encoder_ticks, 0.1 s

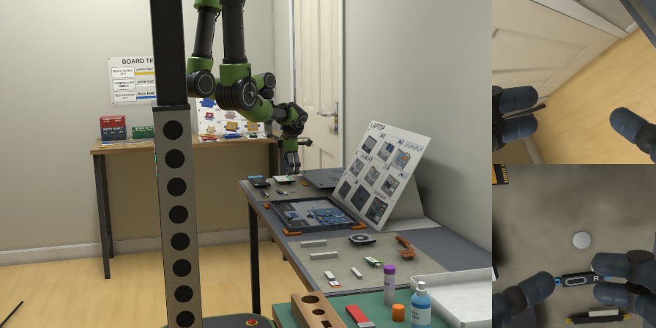R joints -44 -7 87 34 -56 119, 308 70 868, 0 -3 -100, 3 -100 3, 26, tips 0 -22 129, 12 21 131, -12 21 131. L joints 33 -22 116 9 -98 9, 351 377 971, 50 27 -82, -56 -62 -55, 51, tips 0 35 131, 12 -33 132, -12 -33 132. Torso joints 830. Base. Camera -182 -1850 1327, 16 97 -20, 98 -17 -4
1547,1963,3033,2431,1414,3401,26,0,-22,129,12,21,131,-12,21,131,2428,1795,3367,2156,930,2148,51,0,35,131,12,-33,132,-12,-33,132,830,0,0,2048

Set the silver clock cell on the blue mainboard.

1558,1955,3040,2440,1411,3388,25,0,-22,129,12,21,131,-12,21,131,2410,1788,3377,2153,933,2165,51,0,34,132,12,-33,133,-12,-33,133,830,0,2,2048
